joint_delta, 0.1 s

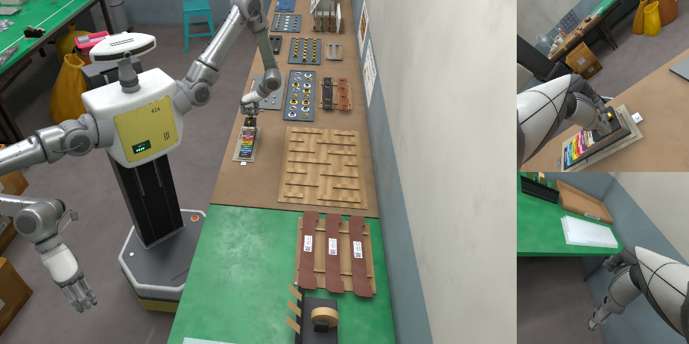R joints 7 96 -10 134 63 -59 56, 518 -427 190, 0 0 -100, 100 0 0, 104, tips 9 -10 133, 25 112 135, 7 113 135, -11 113 131. L joints 8 137 -94 123 -40 50 -9, 35 532 93, 0 0 -100, 72 70 0, 0, tips 18 -42 123, 20 -57 124, 7 -47 80, -11 -43 71. Torso joints 657. Base. Camera 1272 -376 1139, -58 45 -68, 62 78 -2

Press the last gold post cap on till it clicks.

L500499500500500499500501t501495499i500504499m500500500r500499500 B500500500
